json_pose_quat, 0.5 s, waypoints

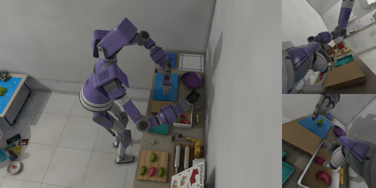R 487 -224 86, 1 0 -100, 37 93 0, 32, tips 15 24 124, 24 70 125, 6 70 125, -10 41 66. L 398 -75 126, -22 -60 -77, 9 77 -63, 4, tips 15 -33 124, 15 -61 126, 6 -44 75, -10 -40 66. Base. Camera 74 -1239 1631, 8 62 -78, 98 -19 -5
{"right": {"position": [0.487, -0.224, 0.086], "rotation": [0.003, 0.187, 0.982, -0.001], "gripper": 0.032, "thumb": [0.015, 0.024, 0.124], "index": [0.024, 0.070, 0.125], "middle": [0.006, 0.070, 0.125], "ring": [-0.010, 0.041, 0.066]}, "left": {"position": [0.398, -0.075, 0.126], "rotation": [0.088, -0.081, -0.936, 0.331], "gripper": 0.004, "thumb": [0.015, -0.033, 0.124], "index": [0.015, -0.061, 0.126], "middle": [0.006, -0.044, 0.075], "ring": [-0.010, -0.040, 0.066]}, "base": [0.000, 0.000, 0.000]}

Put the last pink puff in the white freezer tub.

{"right": {"position": [0.376, -0.363, 0.100], "rotation": [-0.002, 0.468, 0.884, -0.001], "gripper": 0.031}, "left": {"position": [0.398, -0.076, 0.126], "gripper": 0.005, "thumb": [0.014, -0.033, 0.124], "index": [0.015, -0.061, 0.125]}}
